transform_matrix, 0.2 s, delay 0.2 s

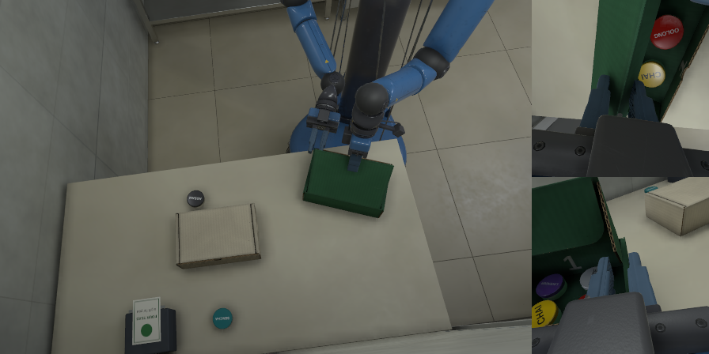R 448 -113 114, 98 -3 -18, -3 -100 0, 20. L 495 2 175, 30 0 -95, -95 1 -30, 25. Base. Camera 983 -57 1159, -36 -16 -92, -25 97 -7
right matrix: 0.180 -0.031 0.983 0.448 -0.010 -1.000 -0.030 -0.113 0.984 -0.004 -0.180 0.114; gripper: 0.020
left matrix: -0.006 -0.953 0.304 0.495 -1.000 0.007 0.000 0.002 -0.002 -0.304 -0.953 0.175; gripper: 0.025
base: 0.000 0.000 0.000

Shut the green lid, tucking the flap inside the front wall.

right matrix: 0.512 -0.260 0.819 0.416 -0.020 -0.956 -0.292 -0.168 0.859 0.133 -0.495 0.136
left matrix: -0.006 -0.850 0.527 0.472 -1.000 0.006 -0.001 0.002 -0.002 -0.527 -0.850 0.150; gripper: 0.024
